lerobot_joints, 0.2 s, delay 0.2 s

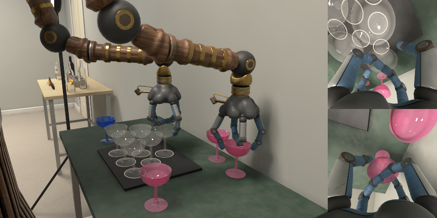R joints 10 25 -8 54 3 -79 26, 706 -310 118, 0 0 -100, 87 -50 0, 84, tips 0 -49 178, 8 0 149, 0 54 180, -8 0 148. L joints -40 14 13 72 -3 -85 -55, 563 -40 129, 0 0 -100, -13 99 0, 116, tips 0 68 179, 8 0 148, 0 -68 179, -8 0 149. Torso joints 694. Base. Camera 78 -973 486, 44 86 -26, 89 -46 -1
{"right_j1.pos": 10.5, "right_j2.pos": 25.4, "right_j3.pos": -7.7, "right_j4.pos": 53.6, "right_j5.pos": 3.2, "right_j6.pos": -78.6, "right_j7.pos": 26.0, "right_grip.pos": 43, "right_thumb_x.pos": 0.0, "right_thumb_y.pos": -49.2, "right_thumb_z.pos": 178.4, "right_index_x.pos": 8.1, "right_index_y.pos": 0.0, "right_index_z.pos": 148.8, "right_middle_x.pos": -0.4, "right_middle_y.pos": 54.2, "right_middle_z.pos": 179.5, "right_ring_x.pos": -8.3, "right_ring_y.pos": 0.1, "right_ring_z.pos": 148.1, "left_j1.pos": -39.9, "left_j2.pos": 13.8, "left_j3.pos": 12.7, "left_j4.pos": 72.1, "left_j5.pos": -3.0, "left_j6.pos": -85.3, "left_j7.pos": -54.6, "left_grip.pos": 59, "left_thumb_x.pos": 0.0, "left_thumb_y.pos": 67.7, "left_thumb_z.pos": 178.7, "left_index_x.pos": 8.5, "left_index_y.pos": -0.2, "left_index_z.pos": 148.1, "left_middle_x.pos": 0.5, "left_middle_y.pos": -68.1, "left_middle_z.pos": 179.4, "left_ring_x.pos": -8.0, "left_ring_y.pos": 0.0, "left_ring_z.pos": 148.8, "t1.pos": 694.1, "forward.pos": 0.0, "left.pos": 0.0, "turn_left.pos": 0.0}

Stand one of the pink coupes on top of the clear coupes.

{"right_j1.pos": 9.3, "right_j2.pos": 18.6, "right_j3.pos": -8.1, "right_j4.pos": 72.4, "right_j5.pos": 2.4, "right_j6.pos": -90.6, "right_j7.pos": 28.6, "right_grip.pos": 35, "right_thumb_x.pos": 0.0, "right_thumb_y.pos": -37.8, "right_thumb_z.pos": 174.7, "right_index_x.pos": 0.2, "right_index_y.pos": 0.0, "right_index_z.pos": 141.8, "right_middle_x.pos": -0.8, "right_middle_y.pos": 38.8, "right_middle_z.pos": 175.7, "right_ring_x.pos": -2.0, "right_ring_y.pos": 0.1, "right_ring_z.pos": 142.6, "left_j1.pos": -37.8, "left_j2.pos": 8.8, "left_j3.pos": 13.2, "left_j4.pos": 84.9, "left_j5.pos": -2.0, "left_j6.pos": -93.2, "left_j7.pos": -57.8, "left_grip.pos": 59, "left_thumb_x.pos": 0.0, "left_thumb_y.pos": 67.6, "left_thumb_z.pos": 178.7, "left_index_x.pos": 1.5, "left_index_y.pos": -0.2, "left_index_z.pos": 142.3, "left_middle_x.pos": 0.5, "left_middle_y.pos": -67.8, "left_middle_z.pos": 179.4, "left_ring_x.pos": -0.1, "left_ring_y.pos": 0.0, "left_ring_z.pos": 142.3, "t1.pos": 694.1, "forward.pos": 0.2, "left.pos": -0.1, "turn_left.pos": 0.0}
